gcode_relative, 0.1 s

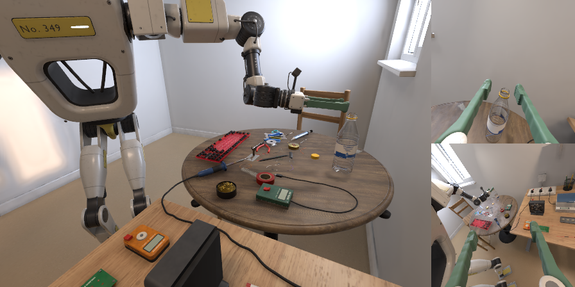R 421 -98 485, 9 88 -47, 95 -23 -24, 124. L 432 853 239, 53 84 -12, 85 -53 5, 56. Camera 992 287 415, -90 21 -39, 25 96 -7

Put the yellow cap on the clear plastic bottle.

T2 G91 G1 X-8.3 Y-1.5 Z-10.9 A-2.7 B1.6 C0.1 S56.0
